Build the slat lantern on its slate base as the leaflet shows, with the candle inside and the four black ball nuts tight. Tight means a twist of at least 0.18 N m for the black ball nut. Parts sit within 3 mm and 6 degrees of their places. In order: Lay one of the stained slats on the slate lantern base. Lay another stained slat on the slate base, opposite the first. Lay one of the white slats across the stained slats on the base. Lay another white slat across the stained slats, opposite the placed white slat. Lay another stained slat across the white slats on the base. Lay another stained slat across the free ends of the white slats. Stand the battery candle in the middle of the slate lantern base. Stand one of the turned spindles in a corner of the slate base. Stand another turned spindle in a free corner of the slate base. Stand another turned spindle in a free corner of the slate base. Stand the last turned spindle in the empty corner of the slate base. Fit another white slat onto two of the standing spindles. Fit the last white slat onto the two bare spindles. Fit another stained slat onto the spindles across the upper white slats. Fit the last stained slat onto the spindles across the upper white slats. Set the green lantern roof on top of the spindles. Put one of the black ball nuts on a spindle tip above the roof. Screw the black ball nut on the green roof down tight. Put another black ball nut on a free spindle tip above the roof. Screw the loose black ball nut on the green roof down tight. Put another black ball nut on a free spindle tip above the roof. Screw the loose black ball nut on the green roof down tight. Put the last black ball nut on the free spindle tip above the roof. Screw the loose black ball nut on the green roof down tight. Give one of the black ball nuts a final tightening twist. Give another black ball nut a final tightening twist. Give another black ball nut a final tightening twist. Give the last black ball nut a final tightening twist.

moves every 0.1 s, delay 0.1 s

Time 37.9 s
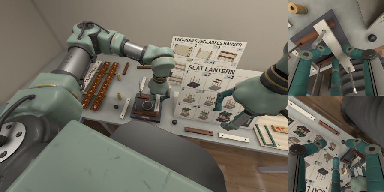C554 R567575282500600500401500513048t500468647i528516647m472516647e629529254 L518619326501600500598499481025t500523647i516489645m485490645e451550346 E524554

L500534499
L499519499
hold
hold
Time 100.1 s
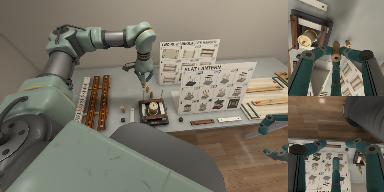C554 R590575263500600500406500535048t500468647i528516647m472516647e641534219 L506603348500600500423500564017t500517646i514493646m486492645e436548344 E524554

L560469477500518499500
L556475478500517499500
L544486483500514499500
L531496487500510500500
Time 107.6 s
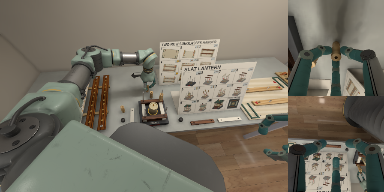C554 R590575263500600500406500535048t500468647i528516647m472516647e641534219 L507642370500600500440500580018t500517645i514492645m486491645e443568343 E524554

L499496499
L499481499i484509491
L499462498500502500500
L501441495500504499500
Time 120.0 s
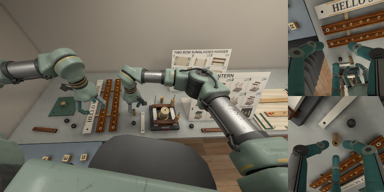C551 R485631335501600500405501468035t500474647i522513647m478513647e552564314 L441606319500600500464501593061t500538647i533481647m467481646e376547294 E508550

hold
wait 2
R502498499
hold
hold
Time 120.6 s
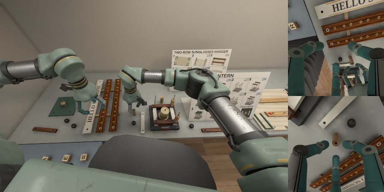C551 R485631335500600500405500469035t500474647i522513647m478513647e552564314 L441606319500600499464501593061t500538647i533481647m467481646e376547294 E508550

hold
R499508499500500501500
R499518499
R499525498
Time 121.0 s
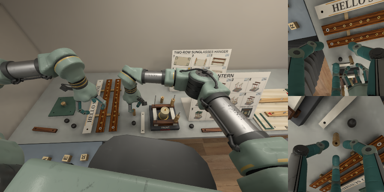C551 R485634335500600500405500468035t500474647i522513647m478513647e552566313 L441606319500600500464501593061t500538647i533481647m467481646e376547294 E508550

R500524499
R500520498
R501514499
R501508499
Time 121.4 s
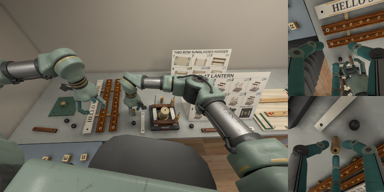C551 R485642335500600500405500468035t500474647i522513647m478513647e551572312 L441606319500600499464501593061t500538647i533481647m467481646e376547294 E508550

hold
hold
hold
Rt500504500i496498500m504498500
R500499498t500512500i490494500m510494500
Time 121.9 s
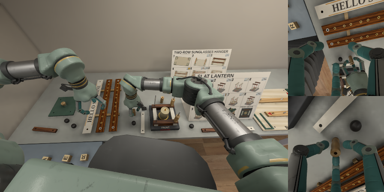C551 R485643335500600500405500469034t500474647i522513647m478513647e551572312 L441606319500600499464501593061t500538647i533481647m467481646e376547294 E508550

Rt500504499i494497498m505497498
Rt500502500i497498500m502499500
R501499499t500501499i498499499m502499499
Rt500509498i491495497m509495497
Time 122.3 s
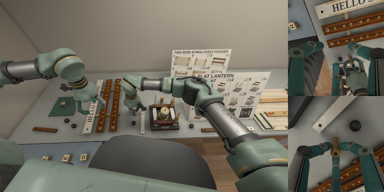C551 R485643335500600500405500469022t500480646i516509646m483509646e551572312 L441606319500600499464501593061t500538647i533481647m467481646e376547294 E508550

Rt500514495i484491492m516491492
R501496499t500516493i481489489m519489489
R501484499500500499500
R502468499
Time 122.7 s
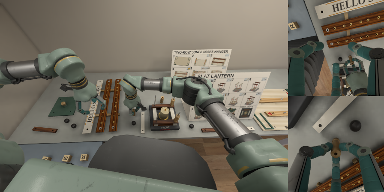C551 R485642335500600500405500469016t500483646i513508646m486508646e551571312 L441606319500600499464501593061t500538647i533481647m467481646e376547294 E508550

R507449501m517490490
R514438502
R523433505
R531435507500501500500
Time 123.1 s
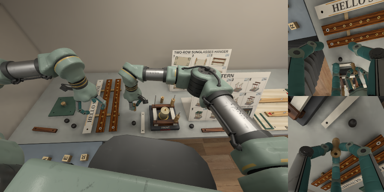C551 R488623336500600500405501468016t500483646i513508646m486508646e555558314 L441606319500600499464501593061t500538647i533481647m467481646e376547294 E508550

R540440510
R546445512
R550453513
R549461513500501500500
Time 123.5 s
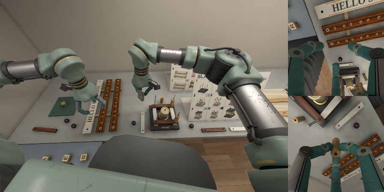C551 R503603340500600501405501469016t500484646i513508646m486508646e568544314 L441606319500600499464501593061t500538647i533481647m467481646e376547294 E508550

R542471510
R531480508
R518489504
hold
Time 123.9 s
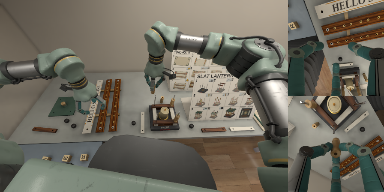C551 R515595344500600500405500470016t500484646i513508646m486508646e577539311 L441606319500600500464501593061t500538647i533481647m467481646e375547294 E508550

hold
hold
hold
R505502494
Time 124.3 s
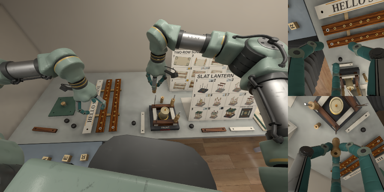C551 R515595344501600500405501470016t500483646i513509646m486508646e578538311 L441607319500600499464501593061t500538647i533481647m467481646e375547294 E508550

R509506491t500515492i484488489
R509509491
R506509493
R503507496
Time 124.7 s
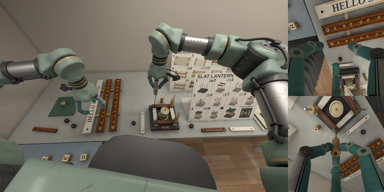C551 R517598342501600500405501470016t500484646i513508646m486508646e581540311 L441606319500600499464501593061t500538647i533481647m467481646e375547294 E508550

R501506498
R501505499
R501506499
R501512498
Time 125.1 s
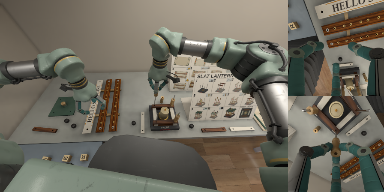C551 R518601342501600500405501470016t500484646i513508646m486508646e581542311 L441606319500600499464501593061t500538647i533481647m467481646e375547294 E508550

R501521498
R501532498
R501541499
R501545498
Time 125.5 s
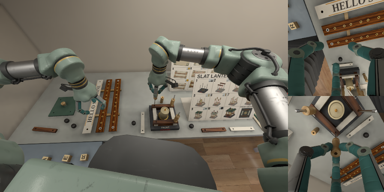C551 R518609342501600500405501470016t500484646i513508646m486508646e581546311 L441606319500600500464501593061t500538647i533481647m467481646e375547294 E508550

R501545498
R501536498
R501526498
R501514498
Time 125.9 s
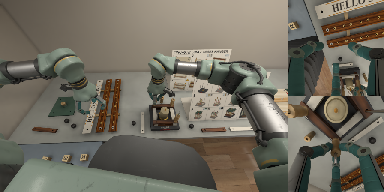C551 R518623341501600500405501470016t500484646i513508646m486508646e581556311 L441607319500600499464501593061t500538647i533481647m467481646e375547294 E508550

hold
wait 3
Rt500508497i492494496m509495496
R501495498t500499500i499500500m501500500
R501483498499500501500t500498500i501501500m499501500
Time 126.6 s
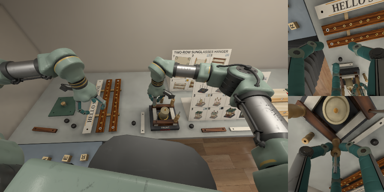C551 R518626341501600500405501470016t500483646i513508646m486508646e581559311 L441606319500600499464501593061t500538647i533481647m467481646e375547294 E508550

R501469499t500497500i502501500m498501500
R501456499t500497499i503502499m497501499
R500449499t500493500i507504500m494504500
R501445500500501500500i507504500
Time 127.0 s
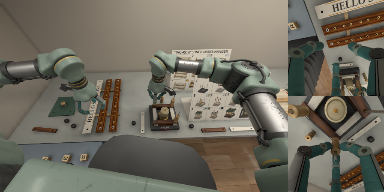C551 R518616341500600500405500470023t500479646i516510646m483510646e581551311 L441606319500600499464501593061t500538647i533481647m467481646e375547294 E508550

R503449503500504500500i506503501m495503501
R514474515500516500500t500498500
R525504529500530500500
R534532538500540500500i501500500
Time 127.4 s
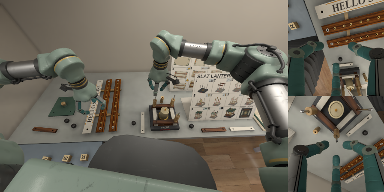C551 R520602344500600500402500480036t500474646i522513646m478513647e583544311 L441606319500600500464501593061t500538647i533481647m467481646e375547294 E508550

R535547540500543500500i501500500
R529556533500539500500
R521558523500532499500
R512550512501522499500
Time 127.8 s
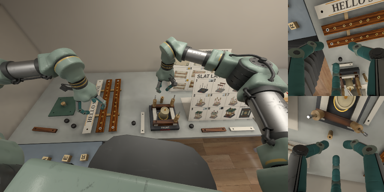C551 R531618358499600499404500529036t500474646i523513646m477513647e583557310 L441606319500600499464501593061t500538647i533481647m467481646e375547294 E508550

R506538505501514499500
R503521501501507500500
R502509499
hold
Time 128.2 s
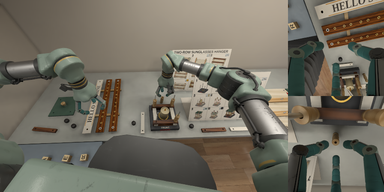C551 R533631360500600499410500545036t500474646i523513646m477513647e582564310 L441606319500600500464501593061t500538647i533481647m467481646e375547294 E508550

hold
hold
R500508499501500500500
R500518500
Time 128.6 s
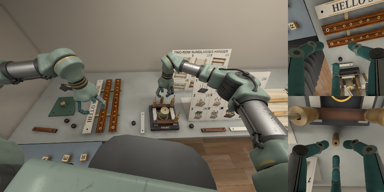C551 R533632360500600500411500545036t500474646i523513646m477513647e582565310 L441606319500600500464501593061t500538647i533481647m467481646e375547294 E508550

R500525499
R500524500
R500519499
R500513499
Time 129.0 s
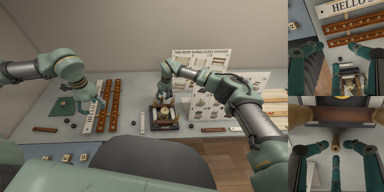C551 R533640361500600500411500545036t500474646i523513646m477513647e580570309 L441606319500600499464501593061t500538647i533481647m467481646e375547294 E508550

R501507498
hold
hold
hold
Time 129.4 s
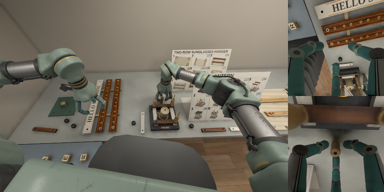C551 R533643360500600500411500545036t500474646i523513646m477513647e580572309 L441606319500600500464501593061t500538647i533481647m467481646e375547294 E508550

R501499499t500504500i497498500m504498500
R500500499t500512500i490494500m510494500
hold
Rt500502499i496498499m504497498
Rt500506497i490494495m510494495
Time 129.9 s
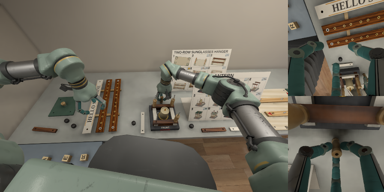C551 R533643361500600500411500545019t500483647i516509647m484509647e580572309 L441606319500600499464501593061t500538647i533481647m467481646e375547294 E508550

Rt500512494i484491491m517491490
Rt500515493i481490489m519489489
R501496498
R501481498
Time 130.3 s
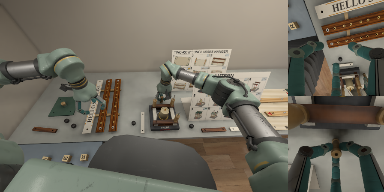C551 R532643360500600500411500545016t500484645i514508646m486507646e580572309 L441606319500600499464501593061t500538647i533481647m467481646e375547294 E508550

R501462498500499500500t500513494
R500441496500497500500
R498428491500494500500
R495421484500491500500
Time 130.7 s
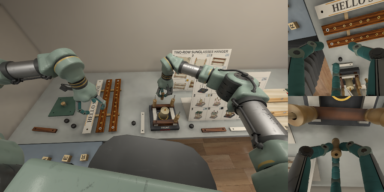C551 R532626359500600500409500542016t500484646i514508646m486507646e583561310 L441606319500600499464501593061t500538647i533481647m467481646e375547294 E508550

R492422476500488500500
R488428464500483500500
R484438453499478500500
R480453441499472500500e506471496
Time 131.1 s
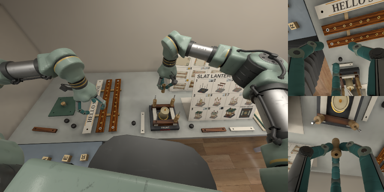C551 R529604351500600501404500528016t500484646i514508646m486507646e586548309 L441606319500600499464501593061t500538647i533481647m467481646e375547294 E508550

R476467432499469500500m519491490e504483497
R475481428499468500500
R476491431499469500500
R481502445499474500500
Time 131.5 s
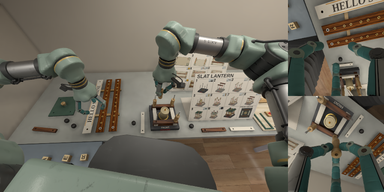C551 R521593329500600501400500492016t500484646i514508646m486508646e588540308 L441606319500600499464501593061t500538647i533481647m467481646e375547294 E508550

R487510462499481500500
R494510480499489500500
R498506491
hold
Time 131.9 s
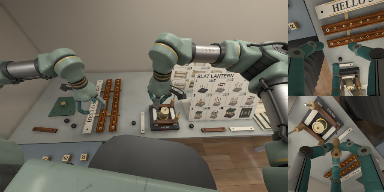C551 R516595316501600500405501470016t500484646i514508646m486508646e586541309 L441607319500600499464501593061t500538647i533481647m467481646e375547294 E508550

hold
hold
R505503495500500502500
R509507492500500503500
R510510492500500504500
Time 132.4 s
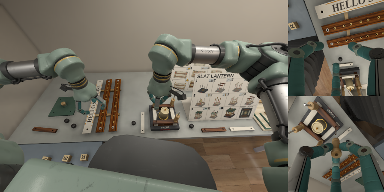C551 R517596316499600500405499470016t500484646i514508646m486508646e588543309 L441607319500600499464501593061t500538647i533481647m467481646e375547294 E508550

R507509495
R504508497
R501506498
R500506499
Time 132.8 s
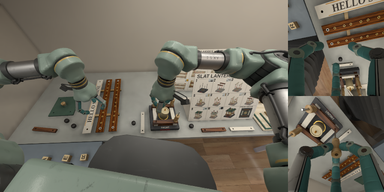C551 R519600314497600500405497470016t500484646i514508646m486508646e590546308 L441606319500600500464501593061t500538647i533481647m467481646e375547294 E508550

R500507499
R501513499
R502521498
R502532498
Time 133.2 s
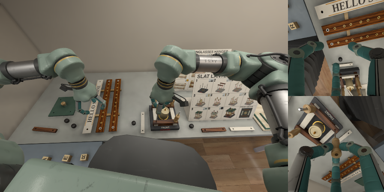C551 R519603314497600500405497470016t500484646i514508646m486508646e591549308 L441607319500600499464501593061t500538647i533481647m467481646e375547294 E508550

R501540498i482492491m519491489
R500545499
R501545499
R501537498
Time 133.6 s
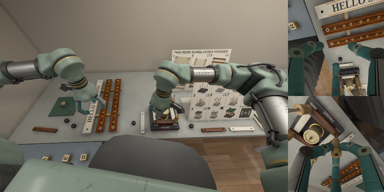C551 R519618314497600500405497470016t500484645i514509646m486508646e590560307 L441606319500600499464501593061t500538647i533481647m467481646e375547294 E508550

R501526498
R501514498
hold
hold
